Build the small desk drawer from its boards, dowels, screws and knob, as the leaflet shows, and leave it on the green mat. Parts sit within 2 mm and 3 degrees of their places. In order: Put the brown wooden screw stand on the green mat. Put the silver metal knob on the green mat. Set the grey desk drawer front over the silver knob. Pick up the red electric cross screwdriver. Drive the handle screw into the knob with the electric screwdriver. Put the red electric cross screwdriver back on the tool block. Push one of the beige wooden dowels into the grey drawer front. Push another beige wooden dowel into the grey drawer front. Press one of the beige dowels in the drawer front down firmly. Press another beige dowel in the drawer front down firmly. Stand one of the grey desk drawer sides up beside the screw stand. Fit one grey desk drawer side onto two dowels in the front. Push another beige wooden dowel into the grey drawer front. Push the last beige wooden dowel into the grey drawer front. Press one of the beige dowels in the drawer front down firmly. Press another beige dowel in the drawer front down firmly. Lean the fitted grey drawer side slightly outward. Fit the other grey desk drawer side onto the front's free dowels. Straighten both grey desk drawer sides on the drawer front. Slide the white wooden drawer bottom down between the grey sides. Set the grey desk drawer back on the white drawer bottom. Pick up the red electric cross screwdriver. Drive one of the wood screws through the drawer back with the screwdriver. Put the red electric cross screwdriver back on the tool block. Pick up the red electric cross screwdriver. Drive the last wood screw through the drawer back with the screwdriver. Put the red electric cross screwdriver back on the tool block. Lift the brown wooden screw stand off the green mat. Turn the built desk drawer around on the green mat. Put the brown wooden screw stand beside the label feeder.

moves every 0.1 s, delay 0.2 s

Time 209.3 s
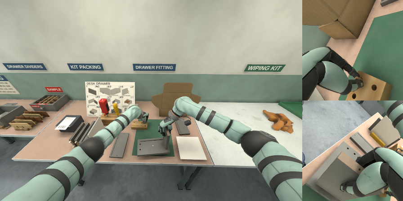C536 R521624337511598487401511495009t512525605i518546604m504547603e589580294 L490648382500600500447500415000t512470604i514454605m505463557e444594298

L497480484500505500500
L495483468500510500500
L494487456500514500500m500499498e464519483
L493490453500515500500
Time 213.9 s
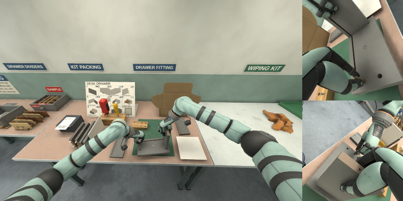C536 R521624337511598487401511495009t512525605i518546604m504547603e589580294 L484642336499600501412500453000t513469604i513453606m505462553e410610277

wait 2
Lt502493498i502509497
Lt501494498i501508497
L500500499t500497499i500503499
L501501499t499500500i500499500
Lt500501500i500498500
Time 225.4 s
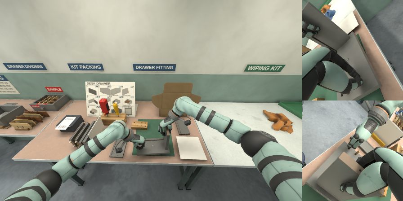C536 R521624337511598487401511495009t512524605i517545604m504547603e589580294 L485643327500600497403500478000t514467603i514458604m506462553e409610276

L499497499t499500501i500499501m499501509
L499487499t499497501i500501501
L500482499t499499501i500501501
L501488499t500497498i500502498m500500502
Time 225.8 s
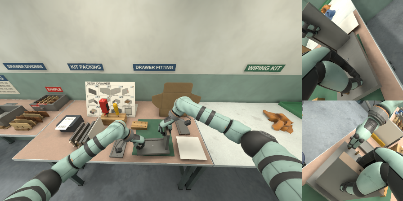C536 R521624337511598487401511495009t512524605i517545604m504547603e589580294 L485642327500600498403500478000t513467604i514456605m505464558e409610276

Lt501489496i502510496m500500498
Lt501490497i502509497
L500498499t500494499i501505499m500500497
L500490499t500495499m501500497
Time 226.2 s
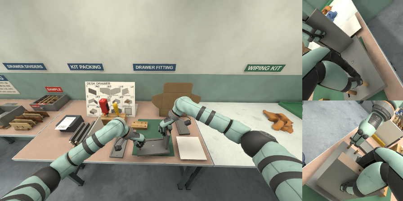C536 R521624337511598487401511495009t512524605i517545604m504547603e589580294 L485638327500600498403500478000t513465604i514457605m505464561e408608278

L500480498t500496498i500504498
L500481498
hold
hold
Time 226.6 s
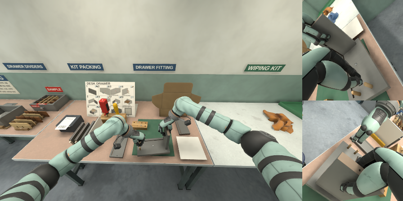C536 R521624337511598487401511495009t512524605i517545604m504547603e589580294 L485633327500600498403500478000t512466605i514457605m506464557e407606279

Li501504499
hold
Lt503498499i500496501m499500502
Lt523487494i499471502m499499518
Lt536475484i500445493m498474544
Lt534466473i506435479m498428539
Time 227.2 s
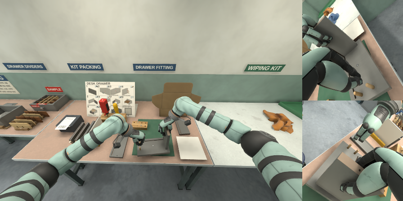C536 R521624337511598487401511495009t512524605i517545604m504547603e589580294 L485632327500600498403500478000t514465604i515454606m505464559e407605280

Lt516462466i508451474m499412509
Lt500470471i507475481m500438488
Lt497483482i504491491
Lt496493494i500503503m500497498
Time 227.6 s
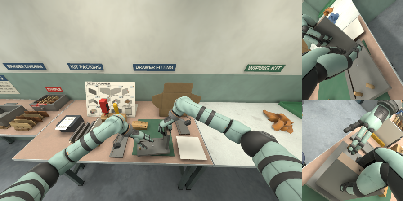C536 R521624337511598487401511495009t512524605i517545604m504547603e589580294 L485632327500600498403500478027t554426574i520385587m503389600e407605280

Lt499505504i494524519m500520510
Lt494518511i492552525m500564508
Lt485531510i494568516m501577481
Lt474538501i498555504m502558460
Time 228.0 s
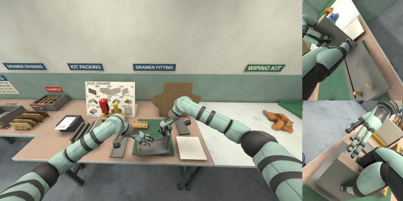C536 R521624337511598487401511495009t512524605i517545604m504547603e589580294 L485632327500600498403500478013t548418566i518394595m503391600e407605280

Lt476531495m501525468
Lt484518495m501506486
Lt493508498m501502494
Lt496502497
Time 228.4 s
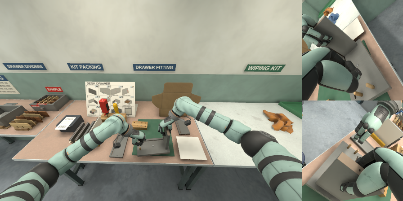C536 R521624337511598487401511495009t512524605i517545604m504547603e589580294 L485632327500600498403500478000t524457571i514457606m505462568e407605280

L500499499500500498500t499502498i500502499m500500497
L499501499500500494500t499501499
L497504500500500490500t499501499i500501500
L496506500500500487500i500501500
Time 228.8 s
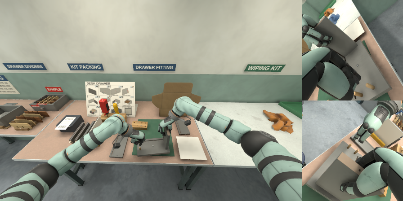C536 R521624337511598487401511495009t512524605i517545604m504547603e589580294 L485632327503600497403502478000t519462568i514459605m505463563e407605280

L496507500501500485500
L496507500501500485500i500501500
L496506500500499488500
L497504500500499491500
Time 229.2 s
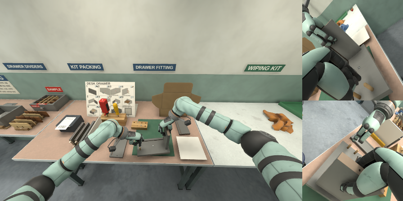C536 R521624337511598487401511495009t512524605i517545604m504547603e590580294 L484635327523597498405522478000t518463567i514460605m505463563e405611272

L499502500500500495500i500499500
L500500499500500498500
hold
hold
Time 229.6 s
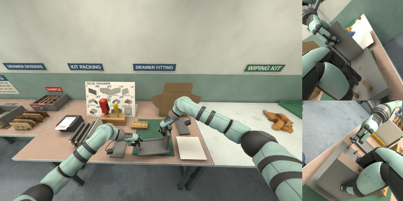C536 R521624337511598487401511495009t512524605i517545604m504547603e589580294 L483637328534594498408532477000t518463567i515461604m505463563e406614267

L502500500i500499500
Rt503524491i499487493m500493496 L503502500
Rt504532486i499483490m501491495 L502502499i500499500
L501502499i500499500
